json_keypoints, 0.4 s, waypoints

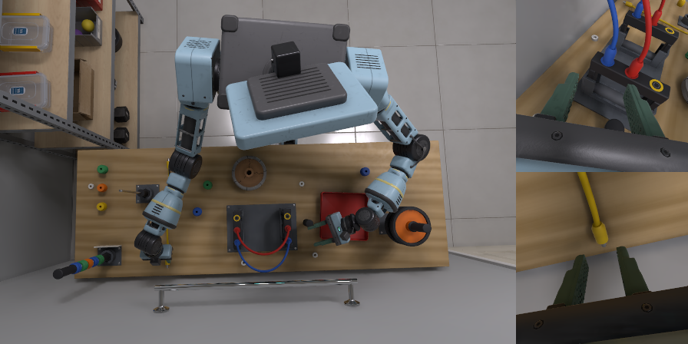R 676 -396 69, 44 6 -90, -11 99 1, 35. L 523 191 165, 38 -81 -46, -91 -42 0, 55. Base. Camera 427 -44 1441, -10 0 -99, -8 100 1
{"right": {"points": [623.2, -403.0, 177.1, 678.7, -423.8, 69.1, 672.9, -368.9, 69.7]}, "left": {"points": [478.3, 287.6, 219.6, 489.6, 175.0, 165.1, 557.3, 206.7, 164.9]}, "base": [0.0, 0.0, 0.000]}

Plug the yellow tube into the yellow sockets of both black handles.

{"right": {"points": [630.8, -402.8, 123.6, 685.8, -422.5, 15.2, 678.9, -367.7, 15.8]}, "left": {"points": [478.5, 287.7, 219.7, 489.5, 174.9, 165.2, 557.6, 206.7, 164.9]}, "base": [0.0, -0.1, 0.000]}
